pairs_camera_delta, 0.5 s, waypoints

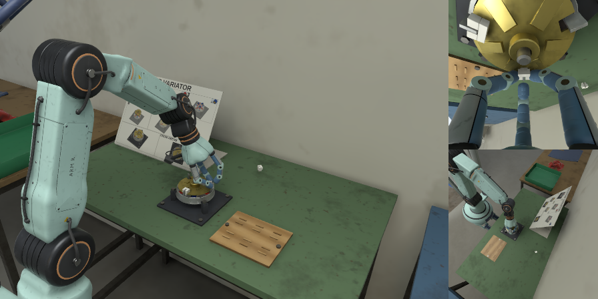R -37 95 1106, 39 82 43, 50 -57 65, 13, tips 0 -15 147, 15 9 147, -9 6 145. Base. Camera 1523, 2 -88 -47

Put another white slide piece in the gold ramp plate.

position x=+0 y=+1 z=+1 rotation rx=+0.1 ry=+0.0 rz=+0.0 grip=-1 thumb thumb_x=+0 thumb_y=+0 thumb_z=+0 index index_x=+0 index_y=+1 index_z=+0 middle middle_x=-1 middle_y=+0 middle_z=+0 | base forward=+0 left=-1 turn_left=+0.0
